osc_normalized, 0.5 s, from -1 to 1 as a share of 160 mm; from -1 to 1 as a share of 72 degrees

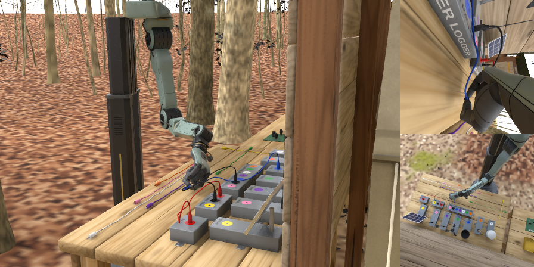R 283 -578 24, -57 -42 -71, 58 -81 2, 0, tips 22 42 128, 24 70 130, 8 52 80, -13 49 72. Base. Camera 498 -2195 625, -10 97 -23, 100 9 -2

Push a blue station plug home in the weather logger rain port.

[0.006, -0.001, 0.402, -0.001, 0.000, 0.062, 1.00, 0.000, 0.000, 0.000, 0.000, 0.000, 0.000, 0.000, 0.007, -0.014, 0.000, 0.002, -0.012, 0.000, 0.000, 0.000]
